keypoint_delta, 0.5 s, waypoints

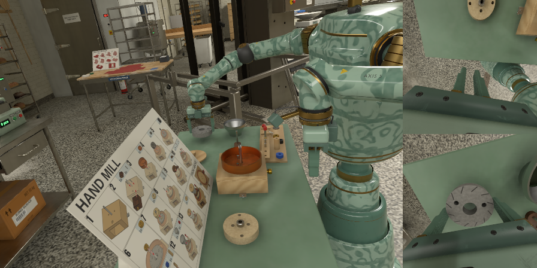R -75 545 1249, -1 100 1, 99 1 -12, 100. L 211 378 557, 0 100 -1, 29 1 96, 18. Base. Camera 598, -6 41 91, 99 14 0

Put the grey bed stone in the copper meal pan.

R548430373525500434478498564 L500500499 B500500500
